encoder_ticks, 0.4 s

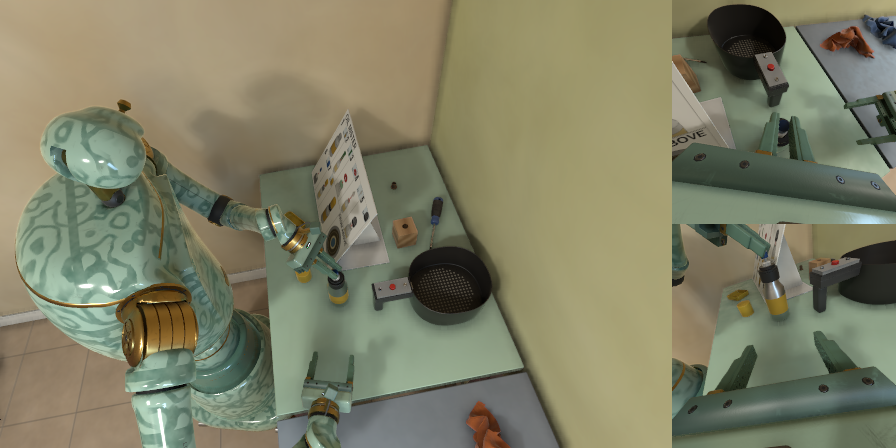R joints -34 62 -1 106 -39 45 -132, 321 -301 78, 50 81 -31, 85 -53 1, 80. L joints 30 0 -54 113 39 -93 -138, 415 -125 168, 48 -57 -67, -76 -65 1, 15. Torso joints 344. Base. Camera 276 -597 1071, 19 55 -82, 90 -42 -8
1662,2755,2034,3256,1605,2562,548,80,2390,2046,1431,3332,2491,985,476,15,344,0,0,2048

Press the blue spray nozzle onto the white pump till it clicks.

1665,2756,2032,3255,1605,2562,550,80,2379,2045,1433,3312,2484,994,460,7,344,0,0,2048
